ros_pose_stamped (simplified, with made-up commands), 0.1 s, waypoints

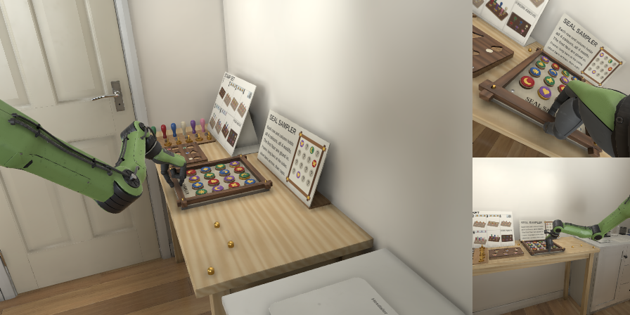R 480 -517 31, 2 0 -100, 4 -100 0, 5, tips 15 31 124, 16 58 125, 7 44 65, -10 38 59. Base. Camera -619 -519 561, 91 -17 -39, -21 -97 -7
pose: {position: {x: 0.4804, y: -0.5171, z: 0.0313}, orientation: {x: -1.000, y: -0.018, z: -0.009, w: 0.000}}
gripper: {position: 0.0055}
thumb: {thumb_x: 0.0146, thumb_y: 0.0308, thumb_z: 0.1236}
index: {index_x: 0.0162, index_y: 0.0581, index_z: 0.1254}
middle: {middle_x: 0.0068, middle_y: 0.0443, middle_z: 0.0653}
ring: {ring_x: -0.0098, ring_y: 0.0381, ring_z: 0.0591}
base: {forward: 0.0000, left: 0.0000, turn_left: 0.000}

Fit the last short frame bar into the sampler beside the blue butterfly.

pose: {position: {x: 0.4804, y: -0.5151, z: 0.0301}, orientation: {x: -1.000, y: -0.018, z: -0.008, w: 0.000}}
gripper: {position: 0.0000}
thumb: {thumb_x: 0.0169, thumb_y: 0.0473, thumb_z: 0.1183}
index: {index_x: 0.0187, index_y: 0.0423, index_z: 0.1194}
middle: {middle_x: 0.0067, middle_y: 0.0443, middle_z: 0.0652}
base: {forward: 0.0001, left: 0.0000, turn_left: 0.001}
